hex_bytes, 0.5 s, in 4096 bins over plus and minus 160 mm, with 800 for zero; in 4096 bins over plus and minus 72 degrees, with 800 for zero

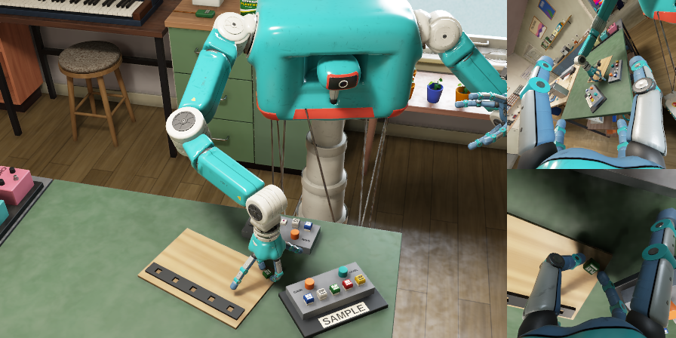R 8 1103 1005, 0 100 0, 57 0 -82, 29, tips 0 -21 123, 96 0 109, 0 21 123, -96 0 108. L 486 803 1179, -96 21 -16, -17 -3 98, 126, tips 0 73 123, 73 0 123, 0 -73 123, -73 0 123. Base. Camera 1125, -1 62 79, 100 2 0

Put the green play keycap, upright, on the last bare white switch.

8057FE807800800800DE980085D8018008008008007B1801800800800800800800800800800000800800800800800800800800800800800800800800800
